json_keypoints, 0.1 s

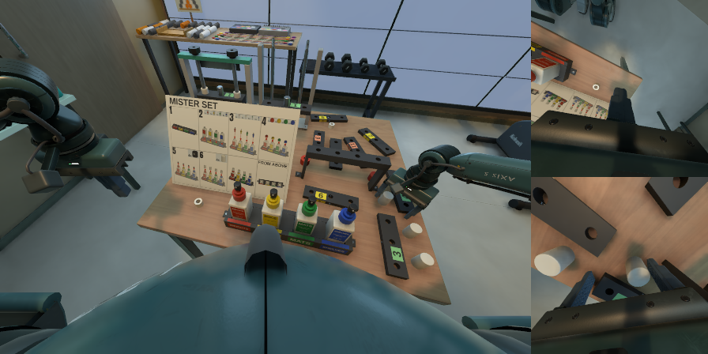R 430 -423 22, 1 0 -100, 80 60 1, 93. L 334 303 232, 1 0 -100, -1 100 0, 0. Base. Head 0 50. Camera 106 0 546, 64 0 -77, 0 -100 0
{"right": {"points": [428.9, -423.5, 141.9, 384.6, -457.4, 21.5, 474.8, -388.9, 22.3]}, "left": {"points": [332.6, 302.6, 351.6, 333.5, 312.9, 231.7, 333.6, 292.9, 231.6]}, "base": [0.0, 0.0, 0.000], "head": [0.001, 0.873]}

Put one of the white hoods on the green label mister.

{"right": {"points": [428.9, -423.5, 141.9, 400.5, -445.3, 21.7, 458.9, -401.0, 22.2]}, "left": {"points": [332.6, 302.6, 351.6, 333.5, 313.0, 231.6, 333.6, 292.8, 231.6]}, "head": [0.001, 0.872]}
